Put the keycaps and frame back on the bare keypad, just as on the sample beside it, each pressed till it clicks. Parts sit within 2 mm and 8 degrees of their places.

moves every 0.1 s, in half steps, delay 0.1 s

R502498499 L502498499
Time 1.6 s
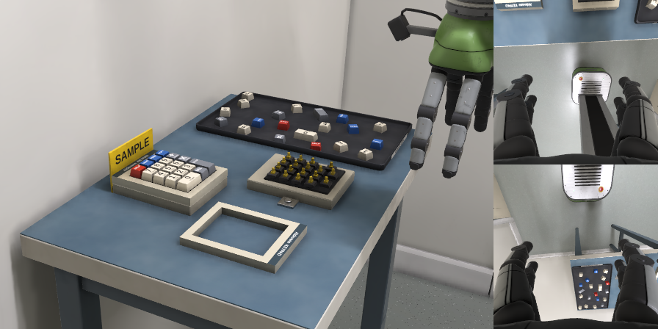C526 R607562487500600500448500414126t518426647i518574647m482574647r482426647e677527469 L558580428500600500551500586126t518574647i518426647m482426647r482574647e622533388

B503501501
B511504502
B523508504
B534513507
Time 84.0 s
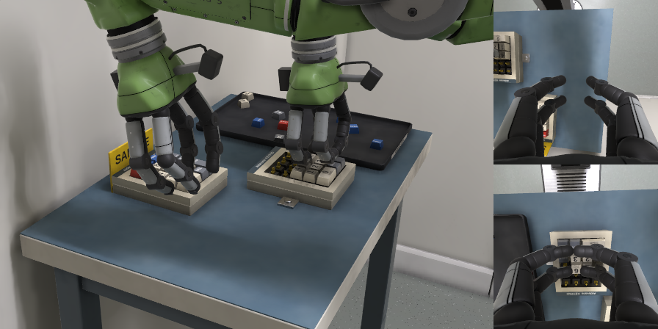C526 R526603461513599493455500411000t518490628i518505627m482514631r482487631e594549474 L481588421532595495457510410029t518523646i518477647m482477647r482523647e535528401

hold
R504502501r500508495
Rt500498501i500504502m500495497r500505497
R502502502t500494502i500510503m500501499r500498499
Rt500491503i500514504m500506500r500494500
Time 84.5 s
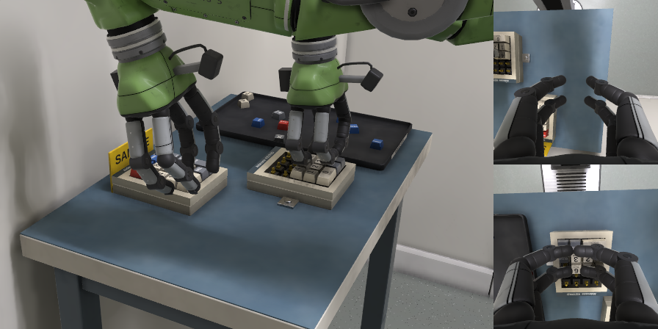C526 R526604462513599493455500411004t518488629i518508628m482514631r482487630e594549474 L481588421532595495457510410029t518523646i518477647m482477647r482523647e535528401

Rt500492502i500512503m500507500r500493500
R502496502500498500500
R502486510500488500500
R501478522500474500500m500501500
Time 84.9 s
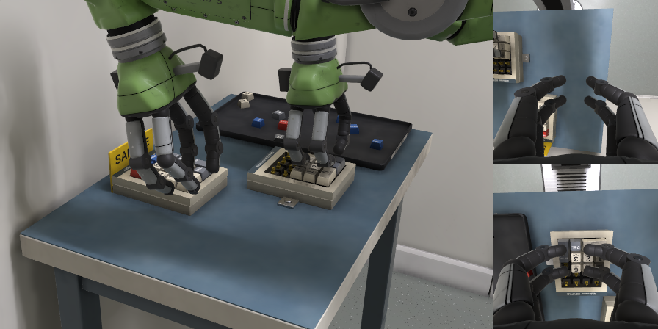C526 R526603462514599494458500409023t518480631i518519631m482520631r482480630e594549474 L481588421532595495457510410029t518523646i518477647m482477647r482523647e535528401

R496478538500454500500
R493484551500436500500
R488488564500418500500
R486492575500406500500
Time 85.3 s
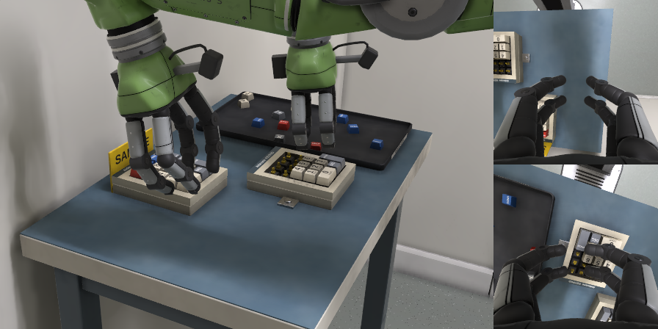C526 R524599472515599499499500400024t518480631i518520631m482520631r482480630e592545476 L481588421532595495457510410029t518523646i518477647m482477647r482523647e535528401

R483498580500400500500
R481502578502398500500
R479508577502396502500
R478512575500400502500
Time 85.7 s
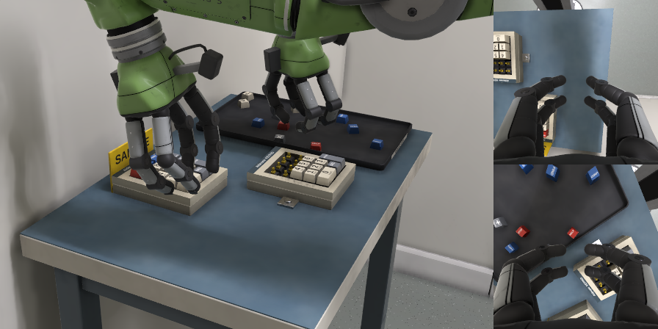C526 R519600489512599509565499424024t518480631i518520631m482520631r482480630e589542479 L481588421532595495457510410029t518523646i518477647m482477647r482523647e535528401

R478520565500410502500
R480524554500424502500
R486532536502446502500
R493532522502466502500
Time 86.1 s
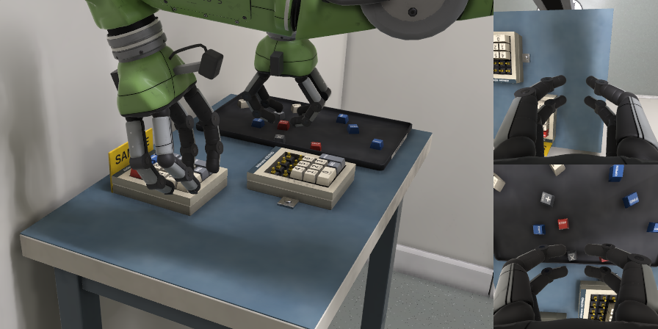C526 R515605501505599514595499469024t518480631i518520631m482520631r482480630e588542481 L481588422532595495457510410029t518523646i518477647m482477647r482523647e535528401

R498520509500484502500
hold
R502498500
R502500500
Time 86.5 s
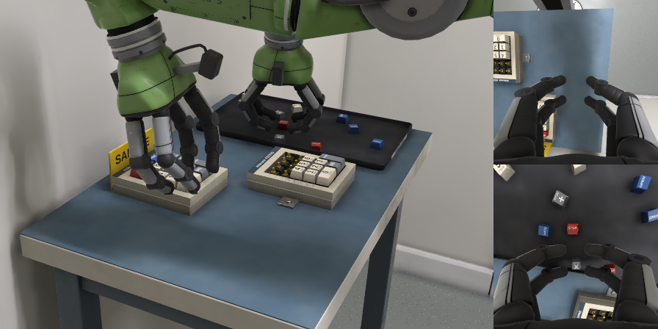C526 R514608502504599514597500476024t518480631i518520631m482520631r482480630e589543481 L481588421532595495457510410029t518523646i518477647m482477647r482523647e535528401

R502502500500500500500t500503500i500497500m500497500r500503500
R502510502t500506500i500495500m500495500r500505500
R502520502i500495500
R504516501i500495500m500495500r500505500
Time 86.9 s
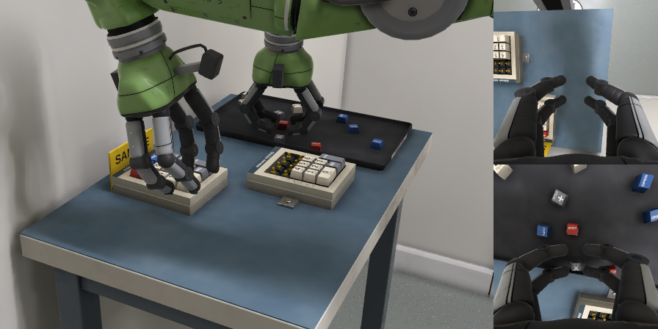C526 R514610502504599514597500476015t518485631i518516631m482517631r482484630e588544482 L481588421532595495457510410029t518523646i518477647m482477647r482523647e535528401

Rt500503500i500495500m500495500r500505500
Rm500495500r500505500
Rt500503500i500497500
Rt500499499i500498499m500498499r500502499
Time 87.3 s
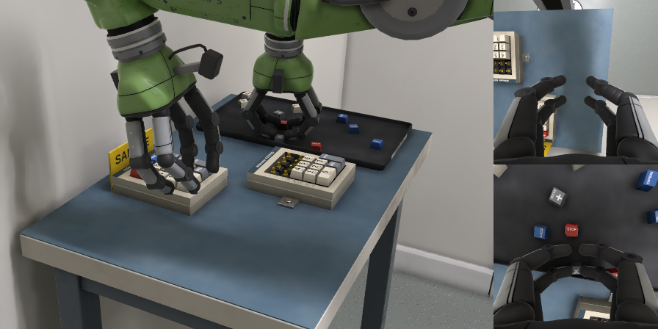C526 R515611502504599514597500476007t518488631i518511631m482513631r482487631e589544482 L481588421532595495457510410029t518523646i518477647m482477647r482523647e535528401

R502500500t500501498i500496497m500495497r500505497
Rt500501498i500495497m500493496r500507496
Rt500502498i500495497m500493496r500507496
Rt500502499i500496498m500492496r500508496
Rm500491495r500508495
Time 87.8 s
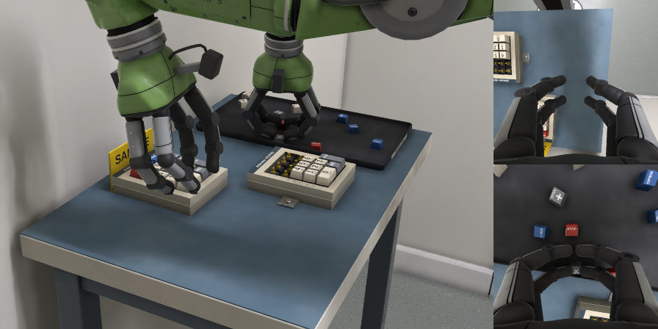C526 R514611502504599514597500476002t518489628i518506628m482513631r482487631e589544482 L481588421532595495457510410029t518523646i518477647m482477647r482523647e535528401

hold
hold
R502494500
R502486500500502500500
R505470493500510500500
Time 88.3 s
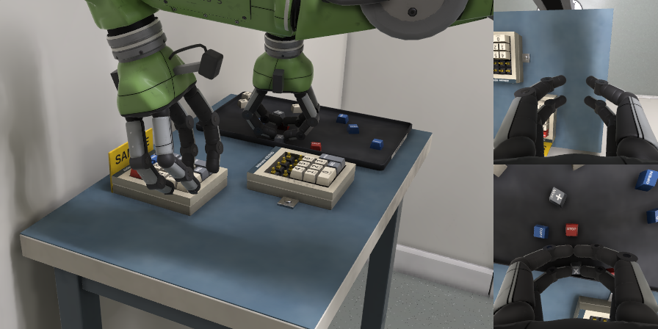C526 R515610502504599514597500476000t518490628i518505627m482513631r482487631e589544482 L481588421532595495457510410029t518523646i518477647m482477647r482523647e535528401

R511458485500524500500
R518454469500548500500
R527460455500570500500
R530468444500586500500
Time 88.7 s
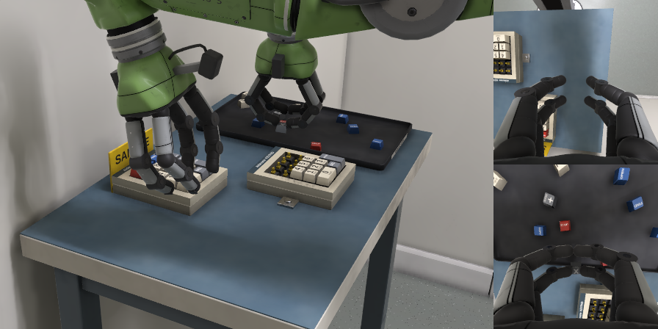C526 R517602497507599513588500453000t518490628i518505627m482513631r482487631e590542480 L481588421532595495457510410029t518523646i518477647m482477647r482523647e535528401

R531478438500594498500
R528484434500598498500
R528490432500598498500
R525494431500598500500
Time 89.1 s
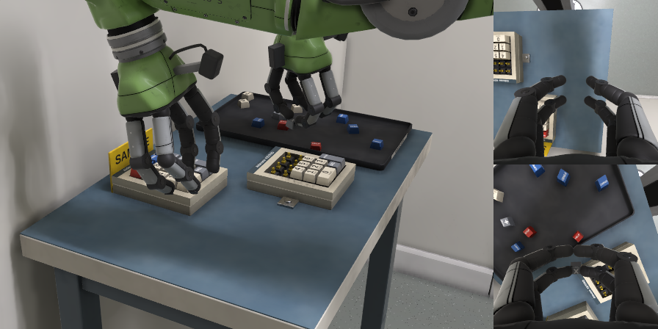C526 R523598484513599506540500408000t518490628i518505627m482513631r482487631e592544477 L481588421532595495457510410029t518523646i518477647m482477647r482523647e535528401

R525500431500596500500
R521504438498586500500
R515508449498574498500
R510512463498556498500
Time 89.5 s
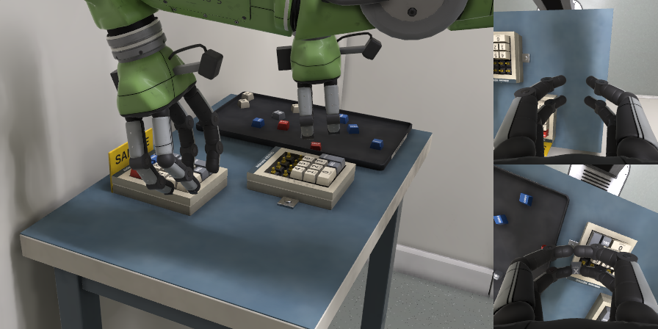C526 R527598470514599497477500403000t518490628i518505627m482513631r482487631e595548476 L481588421532595495457510410029t518523646i518477647m482477647r482523647e535528401

R506514474498538500500
R505510487500520500500
hold
hold
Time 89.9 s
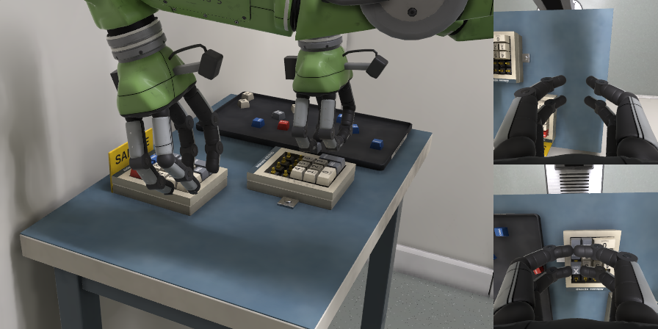C526 R528601466514599494454501411000t518490628i518505627m482513631r482487631e596549475 L481589421532595495457510410029t518523646i518477647m482477647r482523647e535528401

hold
R502508502
R502516500
R502514500498500502500
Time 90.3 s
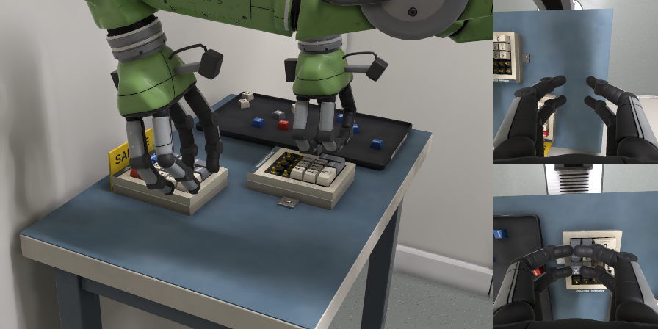C526 R528603466514599494454501411000t518490628i518505627m482513631r482487631e596550475 L481588421532595495457510410029t518523646i518477647m482477647r482523647e535528401

hold
hold
hold
R502500500i500501500m500493496r500507496
R502502502t500496501i500506502m500498498r500502498
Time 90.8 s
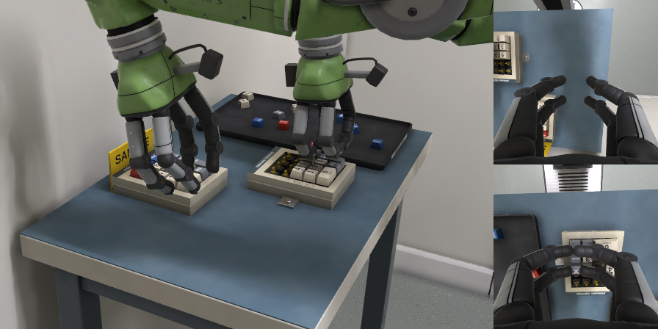C526 R528604466513599493454500411000t518490628i518505627m482513631r482487631e597551475 L481588421532595495457510410029t518523646i518477647m482477647r482523647e535528401

Rt500492502i500513503m500504499r500496499
Rt500491502i500514503m500507500r500493500
hold
R502496502500498500500
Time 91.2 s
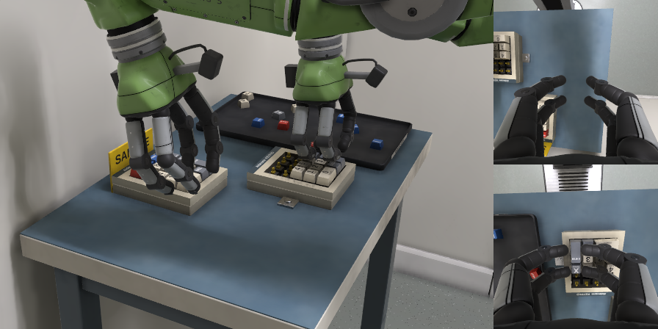C526 R528604466513599493454500411021t518481630i518518630m482518630r482482630e597551475 L481588421532595495457510410029t518523646i518477647m482477647r482523647e535528401

R501488514500496500500
R501480533500492500500
R503478559500484500500
R505482583500478500500
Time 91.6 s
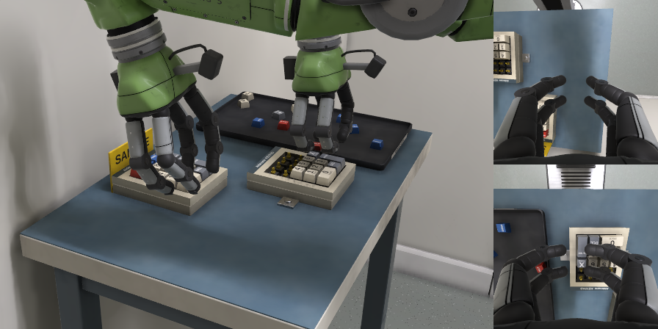C526 R528601472513599494460499408024t518480630i518520630m482520631r482480630e597549477 L481589421532595495457511410029t518523646i518477647m482477647r482523647e535528401

R504488608502472500500
R502492627502466500500
R502498635502464500500
R502502635502464500500
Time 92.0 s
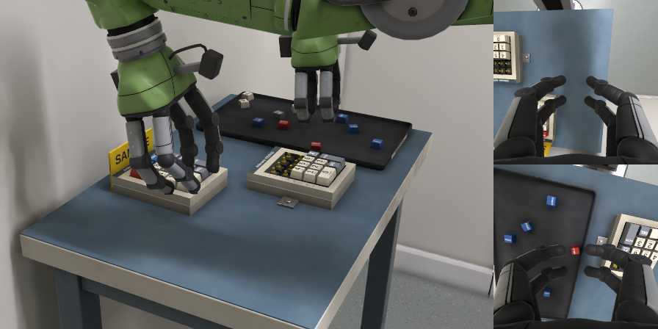C526 R528599497514599497482499402024t518480630i518520630m482520631r482480630e594546482 L481588421532595495457510410029t518523646i518477647m482477647r482523647e535528401

R502510633502464500500
R501514631502464500500
R502520616502468502500
R501526596502474502500
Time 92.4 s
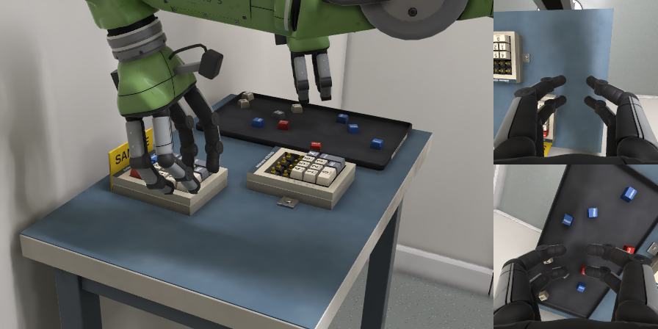C526 R528602523515599500506499400024t518480630i518520630m482520631r482480630e589544491 L481588422532595495457510410029t518523646i518477647m482477647r482523647e535528401

R500530564502482502500
R500530537502490502500
R502520516502494502500
hold
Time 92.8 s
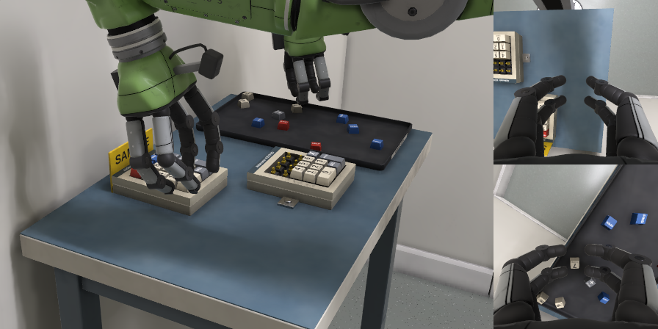C526 R528608533515599502516500401024t518480630i518520630m482520631r482480630e587544495 L481588422532595495457510410029t518523646i518477647m482477647r482523647e535528401

hold
hold
hold
hold
hold
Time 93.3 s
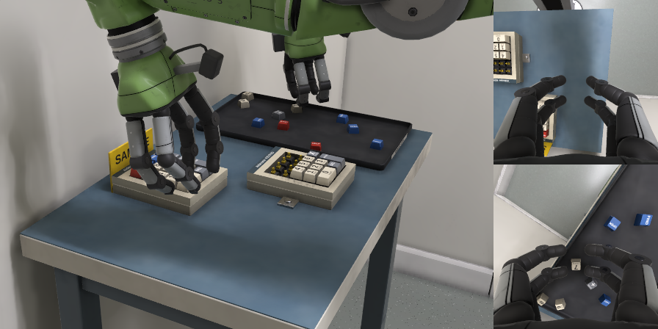C526 R528608533514599502516500401024t518480630i518520630m482520631r482480630e587544495 L481588422532595495457510410029t518523646i518477647m482477647r482523647e535528401

R500500498
hold
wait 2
R502510500500502500500t500506500i500495500m500495500r500505500
R504518499
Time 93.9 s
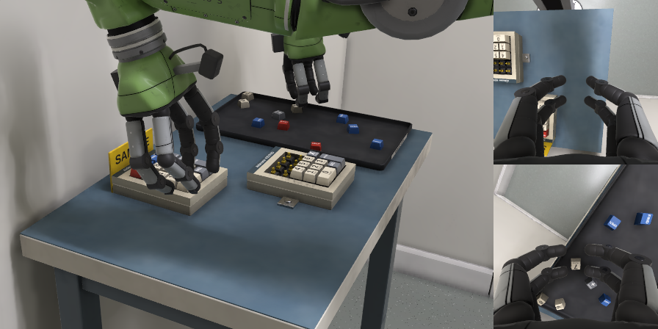C526 R528609533514599502515500401022t518481630i518520630m482520631r482480630e587544495 L481588422532595495457510410029t518523646i518477647m482477647r482523647e535528401

R504516499m500495500r500505500
Rt500503500i500495500m500495500r500505500
Ri500495500m500495500r500505500
R502498500t500502500
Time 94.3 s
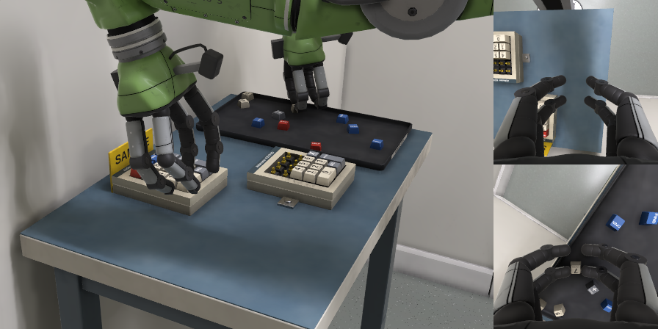C526 R528611533515599502515500401012t518487630i518514630m482514631r482486631e587545495 L481588422532595495457510410029t518523646i518477647m482477647r482523647e535528401

Rt500498500i500499500m500499500r500501500
Rt500500498i500498498m500496497r500504497
Rt500502498i500496497m500494496r500506496
hold
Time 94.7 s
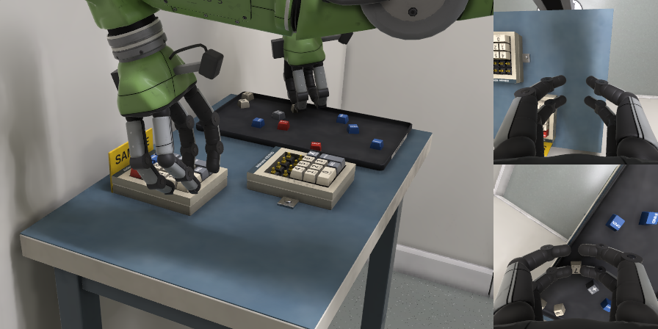C526 R528611533514599502515500401007t518487629i518510629m482513631r482487630e587545495 L481588422532595495457510410029t518523646i518477647m482477647r482523647e535528401

Ri500496498m500493496r500507496
Rt500501499m500492496r500508496
Rt500501499i500498499
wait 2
R502494500
R502486498
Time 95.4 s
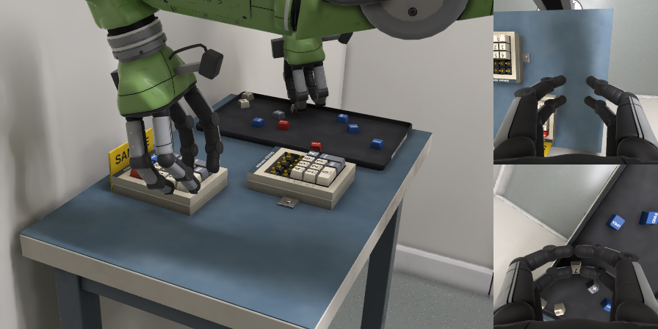C526 R528611533514599502515500401000t518490628i518506627m482513630r482487630e587545495 L481588422532595495457510410029t518523646i518477647m482477647r482523647e535528401

R499472488500502500500
R498462472500506500500
R495460442500514500500
R491462414500520500500
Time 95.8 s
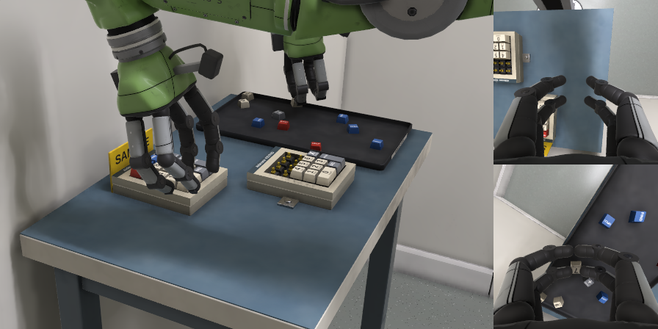C526 R527604527514599502510500401000t518490628i518506627m482513630r482487630e588544492 L481588422532595495457510410029t518523646i518477647m482477647r482523647e535528401

R488468392500524500500e505492466 Le496502501
R485474382500526498500
R484482376498528498500
R484488376498530500500
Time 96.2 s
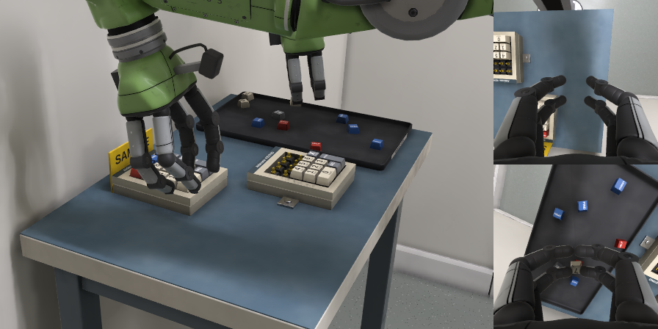C526 R525599507515599500495501400000t518490628i518506627m482513630r482487630e589543485 L481588421532595495457510410029t518523646i518477647m482477647r482523647e535528401

R484492376498530500500
R484494374498530500500
R484498374498528500500
R485502378498528500500
